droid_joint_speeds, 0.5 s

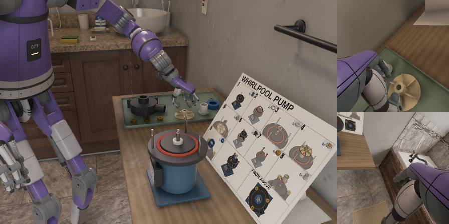R joints 16 28 25 130 36 -94 1, 391 -344 222, 0 0 -100, 100 0 0, 96, tips 15 -12 123, 21 106 124, 4 106 125, -13 107 122. L joints 2 62 -13 105 15 -47 69, 378 426 40, 0 0 -100, -89 -45 0, 23, tips 17 -20 107, 17 -73 108, 7 -43 74, -10 -40 66. Torso joints 469. Base. Camera 921 -576 596, -47 76 -45, 85 53 1

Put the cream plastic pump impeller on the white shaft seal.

[0.00, 0.00, 0.00, 0.00, 0.00, 0.00, 0.00, 0.00, 0.000, 0.000, 0.000, 0.000, 0.000, 0.000, 0.000, 0.000, 0.000, 0.000, 0.000, 0.000, 0.10, -0.18, -0.07, -0.17, -0.11, 0.03, -0.02, 0.76, 0.000, 0.000, 0.000, 0.000, 0.000, 0.000, 0.000, 0.000, 0.000, 0.000, 0.000, 0.000, 0.000, 0.000, 0.000, 0.000]
